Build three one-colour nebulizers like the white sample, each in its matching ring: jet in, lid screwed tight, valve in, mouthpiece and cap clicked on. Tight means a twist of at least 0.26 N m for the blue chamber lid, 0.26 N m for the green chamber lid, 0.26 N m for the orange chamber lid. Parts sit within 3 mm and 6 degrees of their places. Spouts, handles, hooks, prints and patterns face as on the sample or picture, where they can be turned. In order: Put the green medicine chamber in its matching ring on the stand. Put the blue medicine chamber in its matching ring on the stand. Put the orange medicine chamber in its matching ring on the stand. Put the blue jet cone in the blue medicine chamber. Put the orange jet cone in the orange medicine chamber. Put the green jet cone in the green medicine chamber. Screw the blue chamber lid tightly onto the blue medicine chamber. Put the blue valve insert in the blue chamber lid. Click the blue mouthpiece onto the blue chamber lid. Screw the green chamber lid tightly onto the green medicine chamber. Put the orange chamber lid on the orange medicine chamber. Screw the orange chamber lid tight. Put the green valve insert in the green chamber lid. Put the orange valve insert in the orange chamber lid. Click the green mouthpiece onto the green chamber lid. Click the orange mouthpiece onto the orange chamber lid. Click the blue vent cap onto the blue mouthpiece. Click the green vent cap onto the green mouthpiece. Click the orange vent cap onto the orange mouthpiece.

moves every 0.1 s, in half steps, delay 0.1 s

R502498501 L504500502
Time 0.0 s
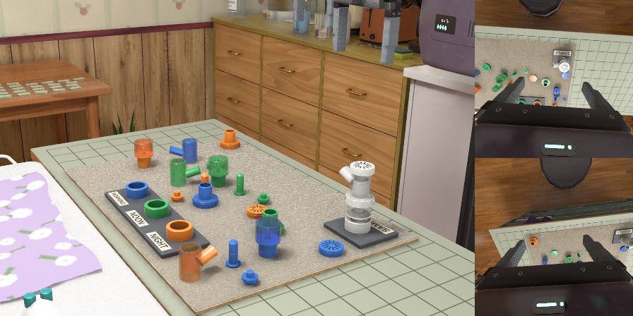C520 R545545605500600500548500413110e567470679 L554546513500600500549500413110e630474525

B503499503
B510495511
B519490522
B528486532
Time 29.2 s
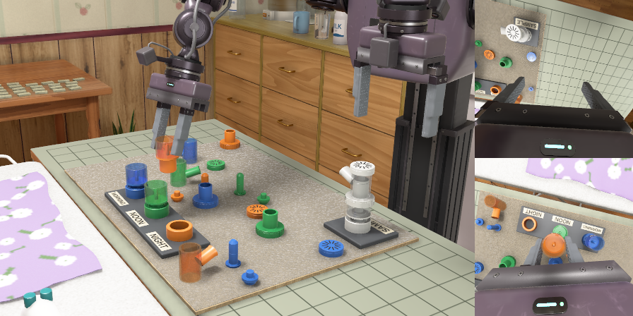C520 R471589512478594474424500565040e490511606 L557561465500600500561500421110e622480506

R524540429
R519542446
R512536464
R507524484
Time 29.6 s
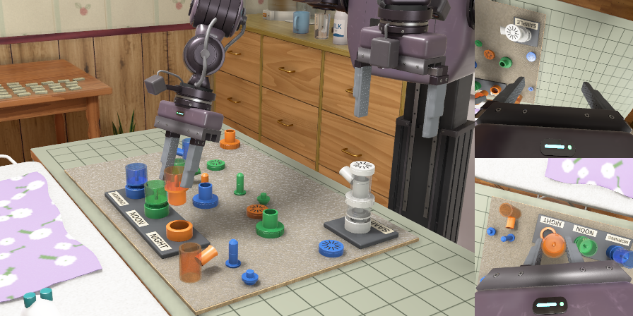C520 R476598496478594474424500565040e500517588 L557561465500600500561500421110e622480506

R503512497
R500504503
hold
hold
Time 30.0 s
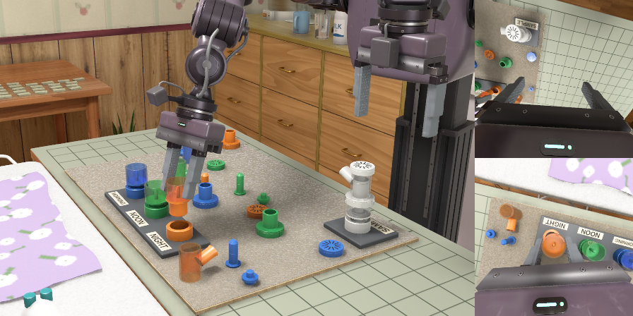C520 R476601495478594474424500565040e502520585 L557561465500600500561500421110e623480506

hold
hold
R500498506
R500498508
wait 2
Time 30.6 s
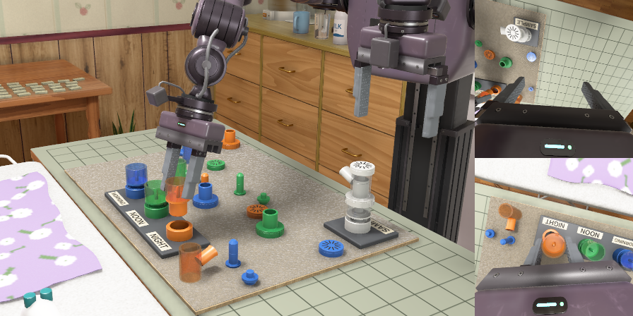C520 R476601495478594474424500565040e502519586 L557561465500600500561500421110e622480506

hold
R503494503
R501488501
R503482500500500503500
R504482496499500507500
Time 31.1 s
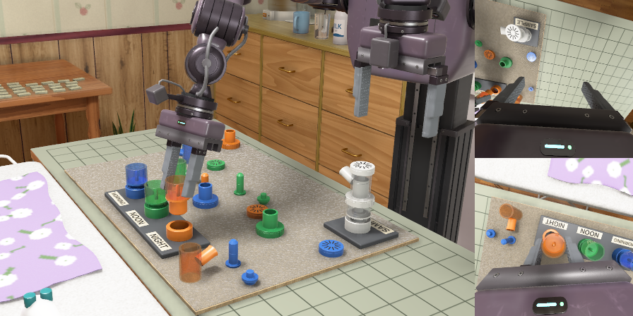C520 R476600495478594474424500565040e502519586 L557561465500600500561500421110e622480506

R506488491497500509500
R506498491497500509500
R503508494
R503516500499500501500
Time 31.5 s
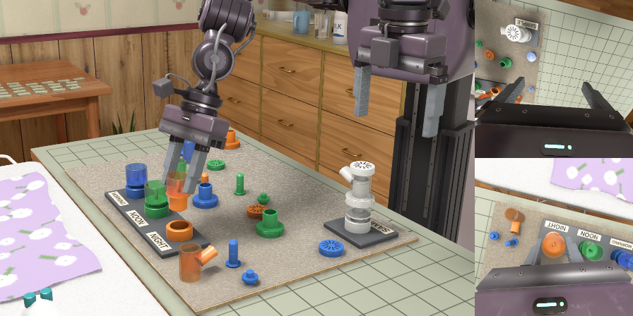C520 R477598493473592473424497565040e503518585 L557561465500600500561500421110e622480506

R500520503e507510493
R500520506
R501514504
R501508504
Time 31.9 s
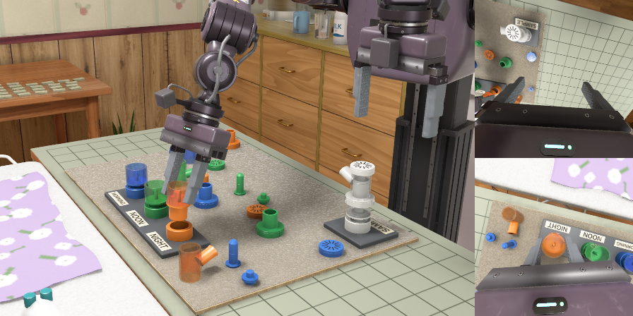C520 R477602492472592472424497565040e504519584 L557561465500600500561500421110e622480506

R501504504
hold
hold
hold
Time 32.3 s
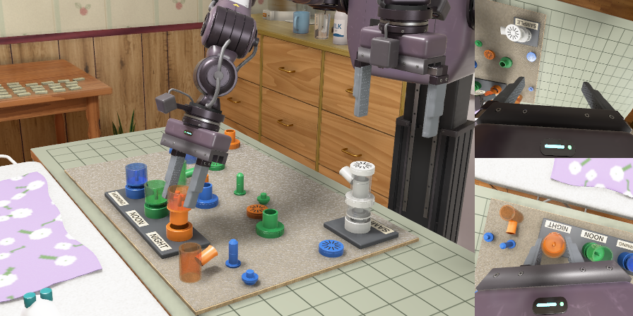C520 R477604492472592472424497565040e504520584 L557561465500600500561500421110e622480506

R500498503500500497500
R500500503501500493500
R501506504503500491500
R501508504501500493500
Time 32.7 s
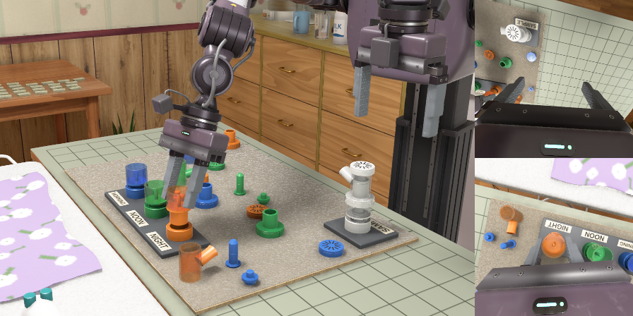C520 R477604492475593473424499565040e504521583 L557561465500600500561500421110e622480506

R500512503
R500516503
R501520504
R501518504
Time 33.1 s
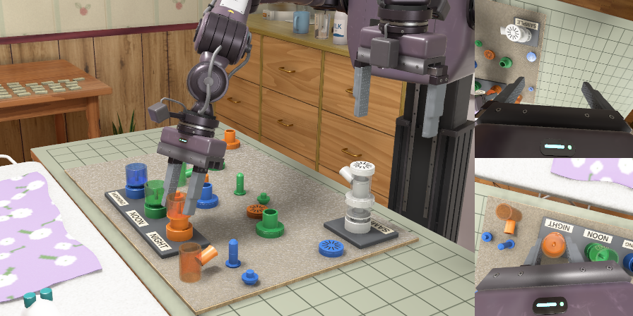C520 R477608492477594474424500565040e505523582 L557561465500600500561500421110e622480506

R501514504
R501508504
hold
hold
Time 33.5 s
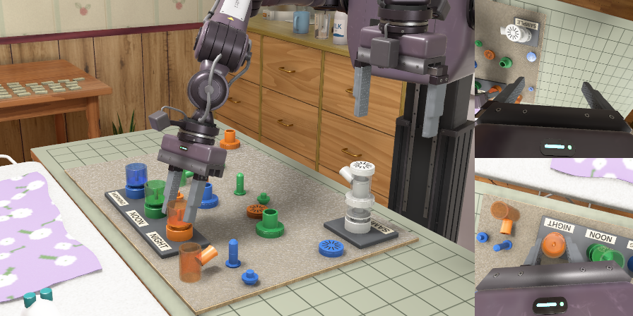C520 R477610492477594473424500565040e505525582 L557561465500600500561500421110e622480506

R501500504501500499514
hold
hold
hold
R501500504
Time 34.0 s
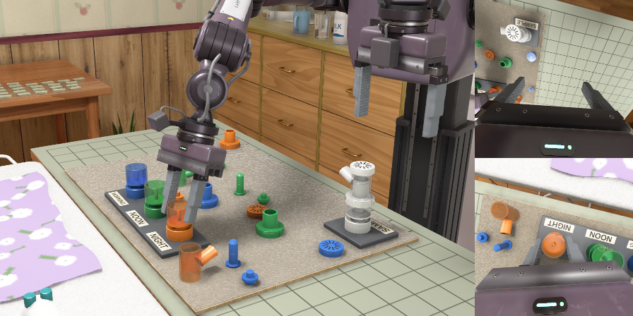C520 R477610492478594474424500565051e506525581 L557561465500600500561500421110e622480506

hold
R501494504
R501488504
R501474504
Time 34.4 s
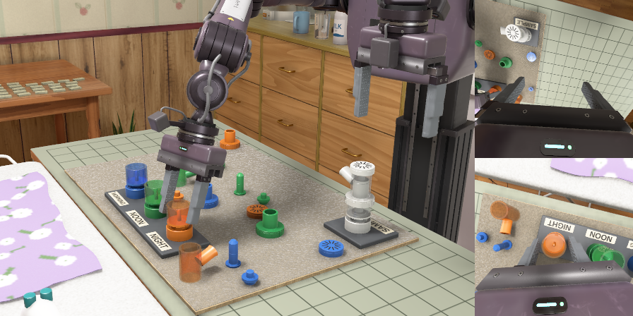C520 R477610492478594474424500565054e506525581 L557561465500600500561500421110e622480506

R500460506
R506450503499500501477
R515448493497498503500
R532460478496492504500
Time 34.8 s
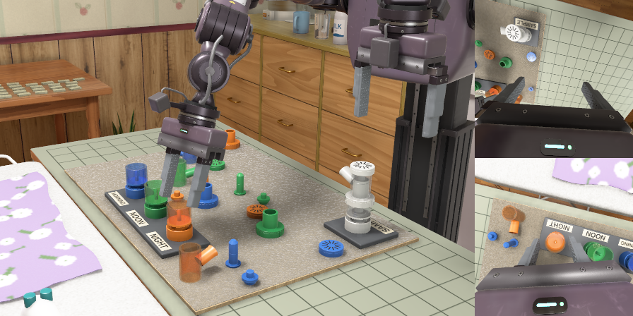C520 R478601491477594473424500565054e505521582 L557561465500600500561500421110e622480506

R553482462492488506500
R568504449489486509500
R577520444487484510500
R570526448486486509500
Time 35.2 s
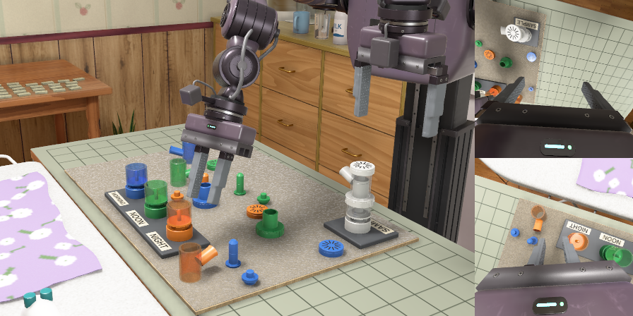C520 R490599482475590465418500557031e508519580 L557561465500600500561500421110e622480506

R555526461489490506500
R534520477493492504500
R517514491
R506506500
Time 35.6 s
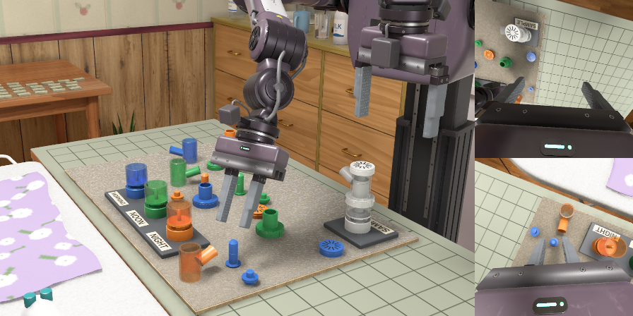C520 R500605473474587458414499551031e513523575 L557561465500600500561500421110e622480506

hold
hold
hold
R499506504
R499514504
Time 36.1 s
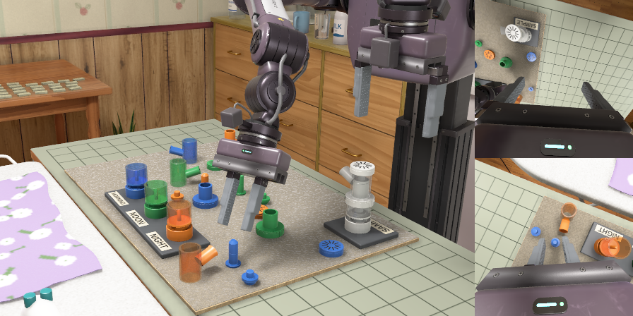C520 R501605473474587457414500551031e514524575 L557561465500600500561500421110e622480506

R499524504
R499530504
R500526506
R501516504
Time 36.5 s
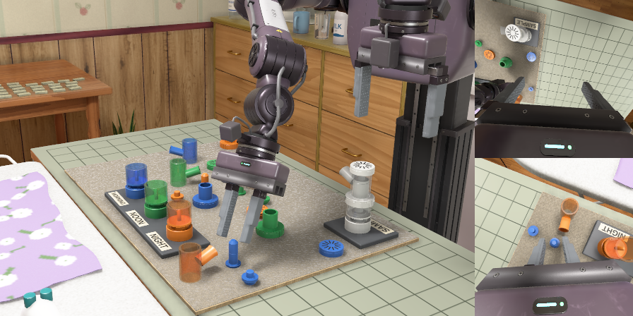C520 R500611473474587458414500551031e515527574 L557561465500600500561500421110e622480506

hold
hold
R500498506499500499480
hold
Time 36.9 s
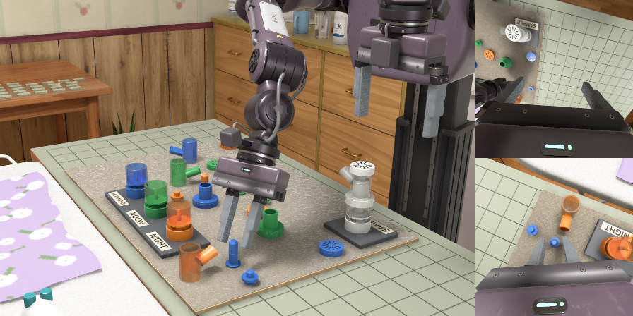C520 R501613473475587457414500551031e515528574 L557561465500600500561500421110e622480506

hold
hold
hold
hold
